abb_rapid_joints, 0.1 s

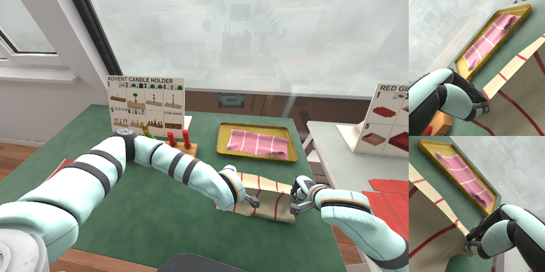R joints 23 46 -30 132 51 -103 83, 430 -195 79, 5 1 -100, 100 6 5, 0, tips 12 26 105, 18 38 104, 2 39 105. L joints 73 33 -82 121 68 -121 147, 417 21 78, 5 0 -100, -100 -6 -5, 0, tips 13 -30 104, 18 -39 104, 6 -40 104. Torso joints 223. Base. Head 15 38. Camera 154 22 587, 66 21 -72, 26 -97 -4
T_ROB_R: MoveAbsJ [22.8,45.9,-29.6,132.4,50.5,-103.0,82.9], vmax, fine, tool0;
T_ROB_R: g_MoveTo 0.0;
T_ROB_R: Set_thumb [11.8,26.5,104.7];
T_ROB_R: Set_index [18.1,38.1,104.1];
T_ROB_R: Set_middle [2.0,39.3,105.0];
T_ROB_L: MoveAbsJ [73.3,32.6,-82.2,120.7,68.4,-120.7,146.8], vmax, fine, tool0;
T_ROB_L: g_MoveTo 0.0;
T_ROB_L: Set_thumb [12.8,-30.4,104.1];
T_ROB_L: Set_index [17.9,-39.4,104.5];
T_ROB_L: Set_middle [6.1,-39.6,104.1];
Set_torso [223.3];
Set_base [0.0,0.0,0.0];
Set_head [15.1,37.9];

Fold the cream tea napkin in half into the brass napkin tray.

T_ROB_R: MoveAbsJ [24.0,46.6,-27.9,134.8,52.5,-105.5,84.2], vmax, fine, tool0;
T_ROB_R: Set_thumb [15.8,56.6,91.6];
T_ROB_R: Set_index [15.2,22.1,95.5];
T_ROB_R: Set_middle [4.6,30.8,100.1];
T_ROB_L: MoveAbsJ [75.3,33.1,-81.0,122.8,71.5,-124.6,149.4], vmax, fine, tool0;
T_ROB_L: Set_thumb [15.5,-56.7,91.8];
T_ROB_L: Set_index [15.3,-23.5,95.6];
T_ROB_L: Set_middle [4.3,-32.9,100.3];
Set_head [15.2,37.9];
